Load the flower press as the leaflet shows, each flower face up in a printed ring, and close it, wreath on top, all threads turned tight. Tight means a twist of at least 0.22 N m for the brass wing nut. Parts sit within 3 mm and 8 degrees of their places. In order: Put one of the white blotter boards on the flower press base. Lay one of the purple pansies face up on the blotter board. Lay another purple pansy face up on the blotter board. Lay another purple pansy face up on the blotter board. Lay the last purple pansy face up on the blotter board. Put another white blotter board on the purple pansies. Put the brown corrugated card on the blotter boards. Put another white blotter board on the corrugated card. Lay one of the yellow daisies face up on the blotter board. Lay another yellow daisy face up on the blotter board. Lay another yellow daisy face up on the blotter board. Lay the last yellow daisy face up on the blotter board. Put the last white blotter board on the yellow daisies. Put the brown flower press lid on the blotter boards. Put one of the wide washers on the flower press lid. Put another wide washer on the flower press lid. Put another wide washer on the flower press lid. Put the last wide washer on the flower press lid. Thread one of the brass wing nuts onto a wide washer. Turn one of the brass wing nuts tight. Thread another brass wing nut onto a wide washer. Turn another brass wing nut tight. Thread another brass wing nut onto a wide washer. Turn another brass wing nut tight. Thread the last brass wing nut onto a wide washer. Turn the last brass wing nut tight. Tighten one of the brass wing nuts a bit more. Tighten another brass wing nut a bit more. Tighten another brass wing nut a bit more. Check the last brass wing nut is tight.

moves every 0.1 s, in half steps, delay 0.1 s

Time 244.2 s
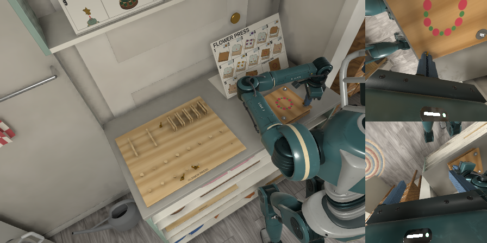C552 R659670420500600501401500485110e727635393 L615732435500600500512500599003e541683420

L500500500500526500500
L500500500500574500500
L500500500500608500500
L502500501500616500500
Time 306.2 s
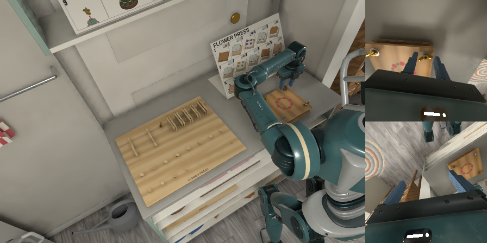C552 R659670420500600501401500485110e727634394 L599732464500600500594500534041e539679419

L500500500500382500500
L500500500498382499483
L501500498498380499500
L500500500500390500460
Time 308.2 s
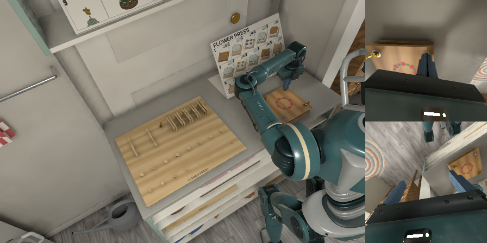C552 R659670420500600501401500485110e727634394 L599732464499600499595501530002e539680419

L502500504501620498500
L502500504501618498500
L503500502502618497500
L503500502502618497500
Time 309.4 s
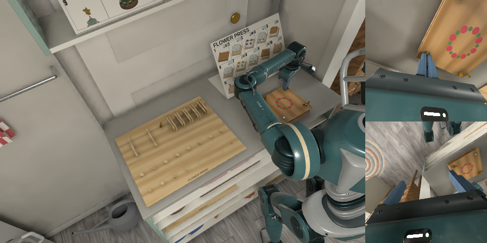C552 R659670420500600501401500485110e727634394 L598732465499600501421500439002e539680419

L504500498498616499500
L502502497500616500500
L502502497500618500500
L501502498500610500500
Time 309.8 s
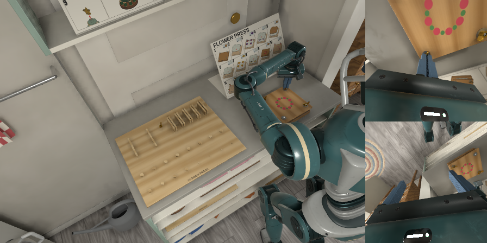C552 R659670420500600500401500485110e727634394 L599732465500600500403500524002e538680419

L501502498500570500500
hold
L500500497500504500500
hold
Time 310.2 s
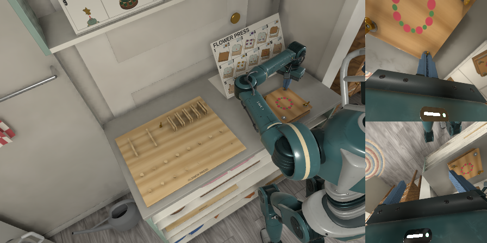C552 R659670420500600501401500485110e727634394 L599732465500600500428500569002e539680419

hold
L500500500
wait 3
L500500500500500500520
hold
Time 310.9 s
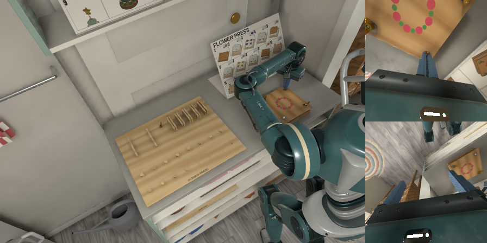C552 R659670420500600501401500485110e727634394 L599732465500600500428500570002e539680419

hold
hold
hold
hold
L500500500500488500519
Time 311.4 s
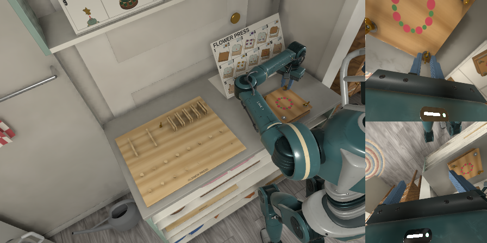C552 R659670420500600501401500485110e727634394 L599732465500600500428500570022e539680419

L498500499498446499500
L500500497498404499500
L501500498500384500500
L500500500500382500500
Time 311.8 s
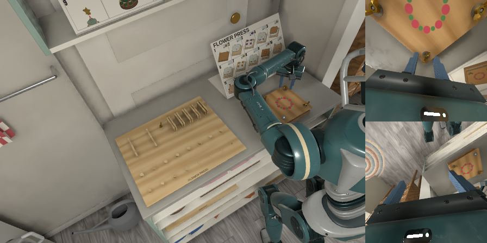C552 R659670420500600501401500485110e727634394 L599732464500600500407501537041e538680419

L500500500500382500500
L499500502498384499500
L500500500498382499500
L500500500497380500500
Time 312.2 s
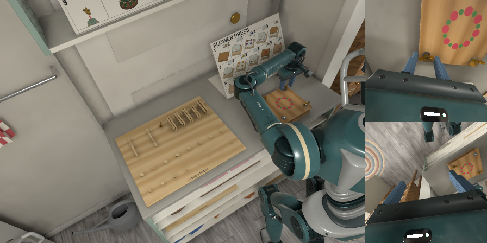C552 R659670420500600501401500485110e727634394 L599732464500600500412501452041e538680419

L500500500499382502500
L500500500500384500500
L500500500500380500500
L500500500500380500500
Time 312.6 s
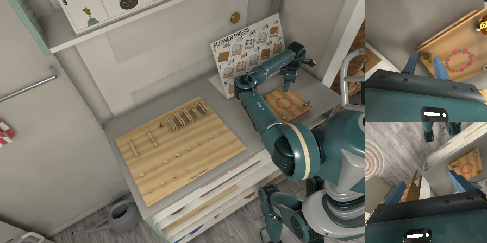C552 R659670420500600501401500485110e727634394 L599732464500600500482500402041e539680419

L500500500500382500500
L500500500500382500500
L500500500500382500500
L500500500500382500500
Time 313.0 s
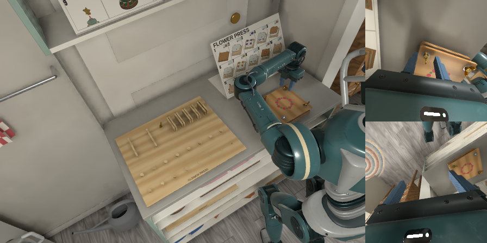C552 R659670420500600501401500485110e727634394 L599732464500600500566500425041e538680419

L500500500498382499500
L500500500498380499500
L500500500499384502500
L500500500499382502500
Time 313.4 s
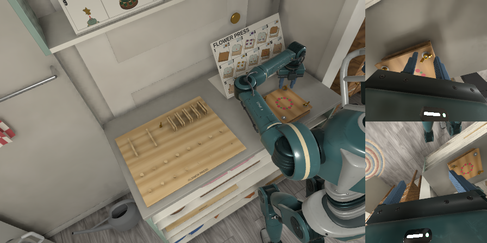C552 R659670420500600501401500485110e727634394 L599732464500600500600500504041e538681419

L500500500500382500500
L500500500500382500500
L500500500498382499500
L500500500498382499483
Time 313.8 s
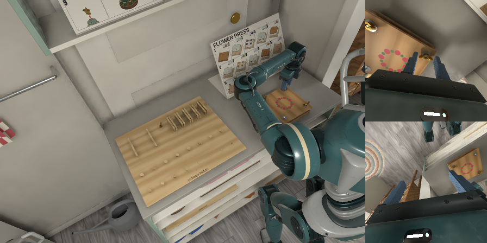C552 R659670420500600501401500485110e727634394 L599732464500600500560500580041e539681419

L500500500499380502500
L500500500499392502460
L500500500500438500500
L500500500500478500500
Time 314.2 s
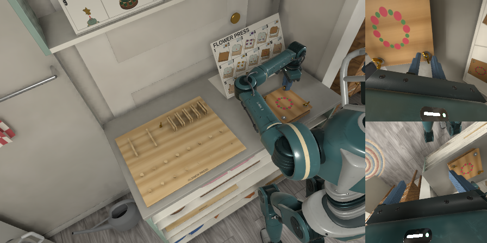C552 R659670420500600501401500485110e727634394 L599732464500600500478500598023e539681419

hold
L500500500
hold
L500500500500512500500
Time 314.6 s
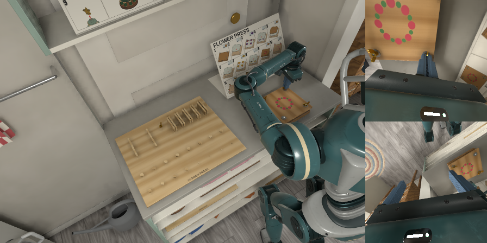C552 R659670420500600501401500485110e727634394 L599732464500600500469500595002e539681419

L500500500500554500500
L500500500500596500500
L500500500501614498500
L500500500501618498500
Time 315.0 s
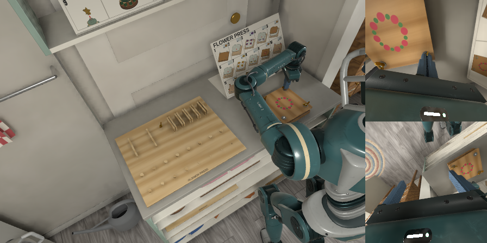C552 R659670420500600501401500485110e727634394 L599732464500600500507501600002e539681420

L500500500501618498500
L499500502500618500500
L499502502500620500500
L500502503501618498500
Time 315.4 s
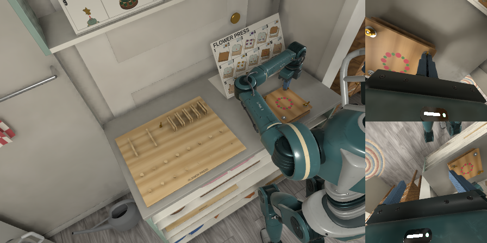C552 R659670420500600501401500485110e727634394 L599732464500600500575500566002e539681419

L500502503501618498500
L500502503501618498500
L500502503501618498500
L502502501501618498500
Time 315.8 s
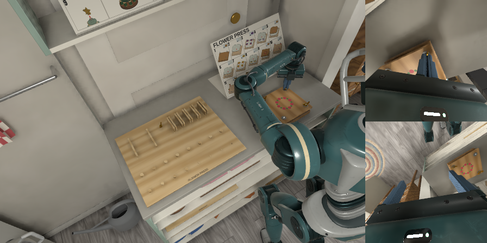C552 R659670420500600501401500485110e727634394 L598732464499600500596500472002e539681419

L502502501501618498500
L503502502501618498500
L503502502501618498500
L503502502501618498500
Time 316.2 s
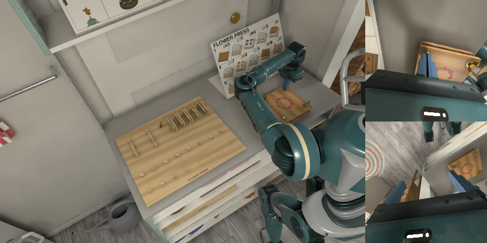C552 R659670420500600501401500485110e727634394 L598732464499600500538500408002e539680419

L503502500501618498500
L503502500502618497500
L503502500500618497500
L503502500498620499500
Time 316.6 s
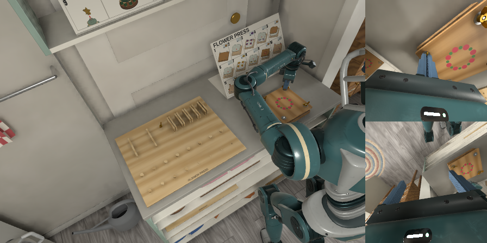C552 R659670420500600501401500485110e727634394 L598732464499600501453500412002e538680419

L503502500498618499500
L503502500500620497500
L503502500500618497500
L501502498500618500500
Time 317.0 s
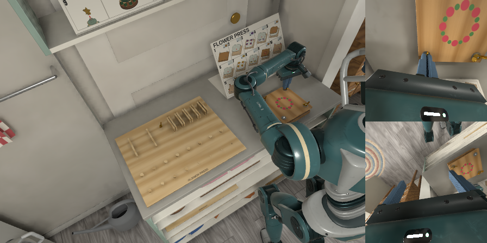C552 R659670420500600501401500485110e727634394 L599732465500600500402500482002e538680419

L501502498500616500500
L501502498500606500500
L501502498500564500500
L501502498500522500500
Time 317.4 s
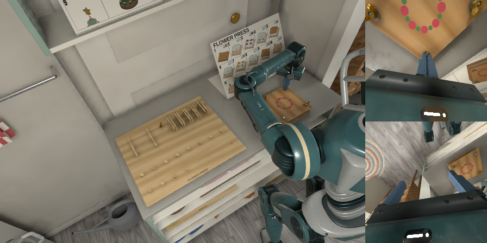C552 R659670420500600501401500485110e727634394 L599732464500600500422500562002e539680419

L501502498500504500500
hold
hold
hold
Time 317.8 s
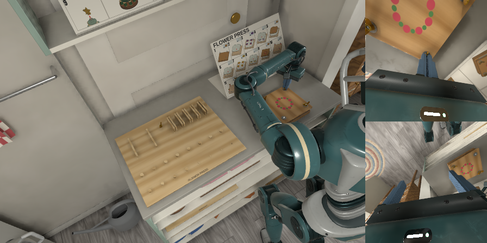C552 R659670420500600501401500485110e727634394 L599732464500600500429500570002e539680419

L500502500500498500520
hold
hold
L500500500
hold
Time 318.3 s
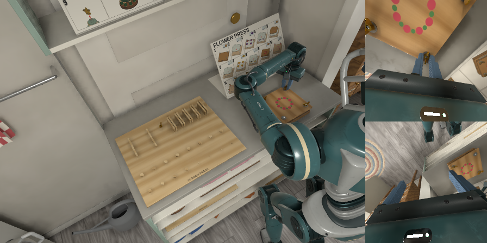C552 R659670420500600501401500485110e727634394 L599733464500600500428500570020e539681419

hold
L500500500500482500519
L500500500500436500500
L500500500500398500500
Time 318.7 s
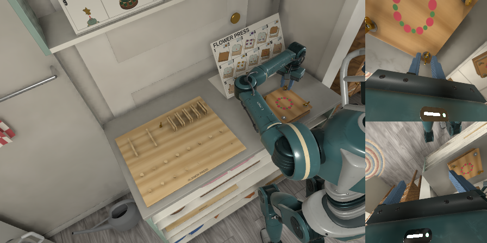C552 R659670420500600501401500485110e727634394 L599733464500600500425500566031e539681419

L500500500498384499500
L500500500498382499500
L499500502500382500500
L500500500500382500500
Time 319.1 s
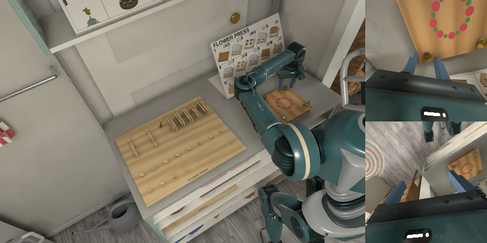C552 R659670420500600501401500485110e727634394 L599733464500600500401500489041e539681419

L500500500500382500500
L500500500500382500500
L500500500498382499500
L500500500498384499500
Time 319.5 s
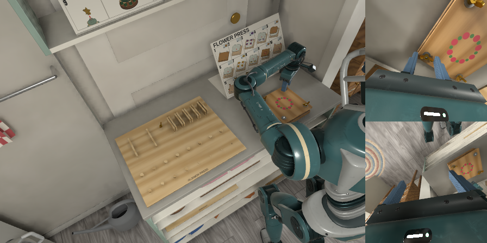C552 R659670420500600501401500485110e727634394 L599733464500600501446501416041e538681419

L498500499499382502500
L500500500499380502500
L500500500500382500500
L500500500500382500500
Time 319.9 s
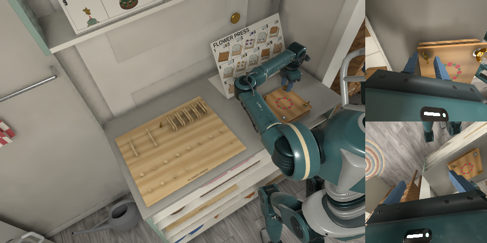C552 R659670420500600501401500485110e727634394 L599733464500600500520500402041e539681419

L500500500500384500500
L500500500500382500500
L500500500498382499500
L500500500498382499500
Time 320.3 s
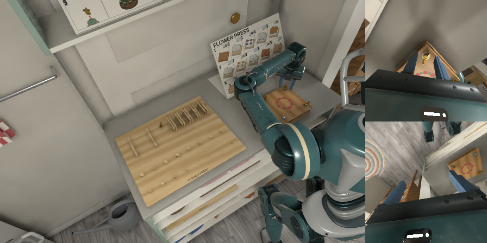C552 R659670420500600501401500485110e727634394 L599733464500600500593501464041e539681419

L500500500500382500500
L500500500499380502500
L500500500497382500500
L501500498500382500500
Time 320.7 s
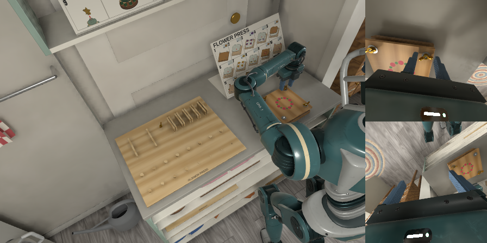C552 R659670420500600501401500485110e727634394 L599733464500600500591500541041e539682419

L501500498500384500500
L500500500500382500493
L499500502498382499500
L500500500498402499493
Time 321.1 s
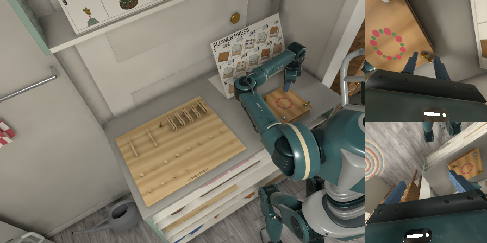C552 R659670420500600501401500485110e727634394 L599733464500600500514500599038e539682419

L500500500499444502493
L500500500499484502493
L500500500500500500493
L500500500500502500493
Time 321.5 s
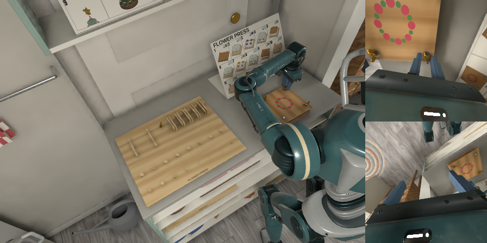C552 R659670420500600501401500485110e727634394 L599733464500600500469500595024e539682419

L500500500500500500493
L500500500500500500493
L500500500500500500495
L500500500500500500497
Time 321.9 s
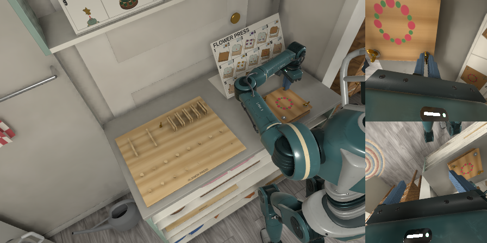C552 R659670420500600501401500485110e727634394 L599733464500600500469500595010e539682419

L500500500500500500497
hold
hold
L500502500500500500497
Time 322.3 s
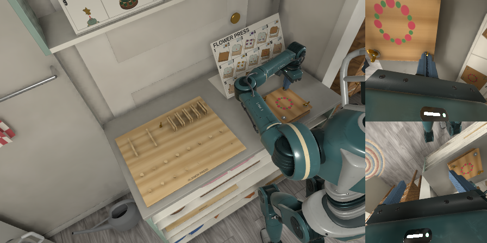C552 R659670420500600501401500485110e727634394 L599733464500600499469500595003e539682419

L500508500
L500510500
L500512500500500500504
hold
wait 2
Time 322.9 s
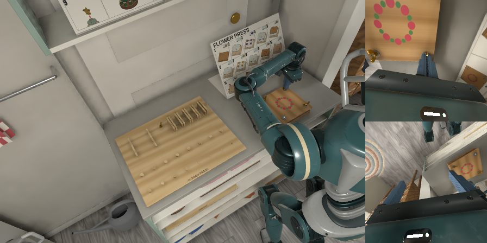C552 R659670420500600501401500485110e727634394 L599733464500600500469500595002e539682419

hold
L500512500500546500500
L500512500500592500500
L500512500500608500500
L500512500500612500500
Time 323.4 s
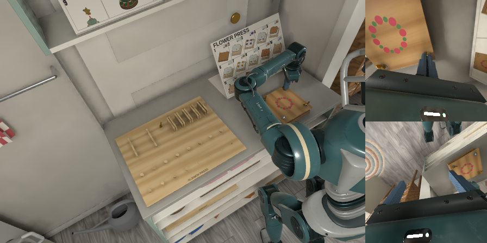C552 R659670420500600501401500485110e727634394 L599733464500600500502500600003e539682419

L500512500500610500500
L500512500500610500500
L500512500500610500500
L500512500500612500500
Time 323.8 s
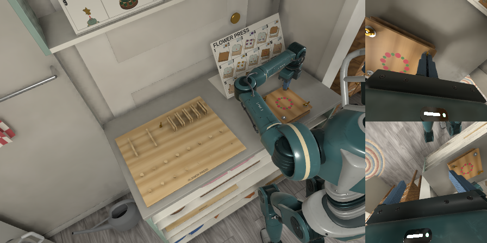C552 R659670420500600501401500485110e727634394 L599733464500600500581500559003e539682419

L500512503500612500500
L500512503500612500500
L502512501500610500500
L502512501501610498500
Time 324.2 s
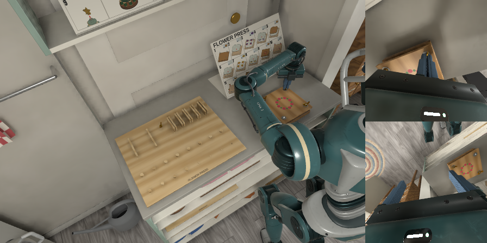C552 R659670419500600501401500485110e727634394 L599733464499600500598501480003e539681419

L502512501501612498500
L502512501501612498500
L502512501500612500500
L502512501500612500500
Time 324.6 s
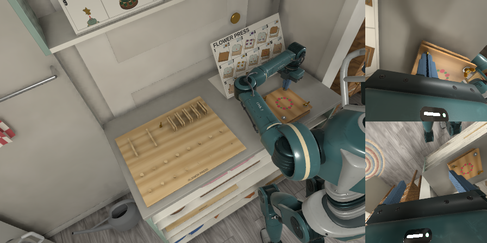C552 R659670420500600501401500485110e727634394 L598733464500600500551500414003e538681419

L502512501501610498500
L502512501500610500500
L503512500500612500500
L503512500500612500500
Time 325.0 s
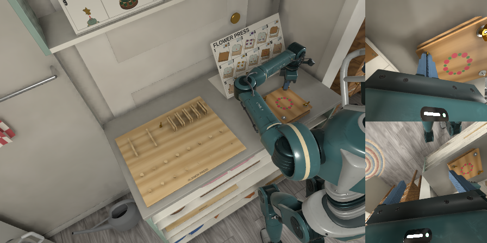C552 R659670420500600501401500485110e727634394 L598733464500600501472500404003e538681419

L503512500500610500500
L503512500500612500500
L503512500500614500500
L503512500500612500500
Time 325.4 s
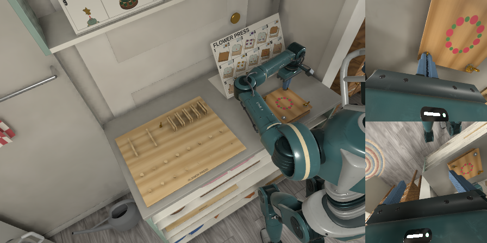C552 R659670420500600501401500485110e727634394 L599733464500600501410500456003e538681419

L501512498500612500500
L501512498500610500500
L501512498500610500500
L501512498500606500500
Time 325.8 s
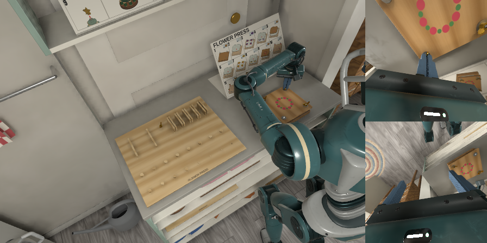C552 R659670420500600501401500485110e727634394 L599733464500600500407500536003e538681419

L501512498500566500500
L500512500500524500500
hold
hold
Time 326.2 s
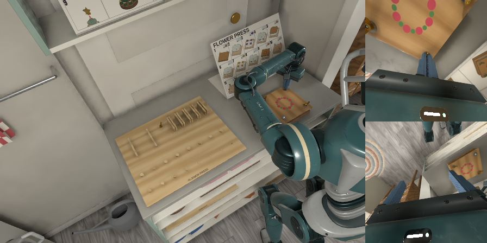C552 R659670420500600501401500485110e727634394 L599733464500600500428500569003e538681419

hold
hold
L500508500
L500504500500500500513
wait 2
L497502500
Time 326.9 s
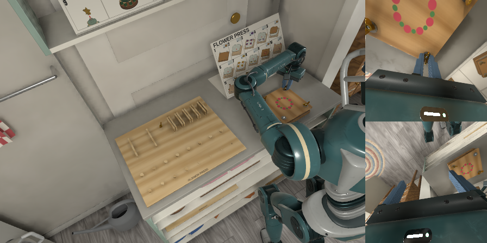C552 R659670420500600501401500485110e727634394 L599733464500600500428500569015e539681419

L497500500
L499486502
L491470499500494500508
L449476488500464500500
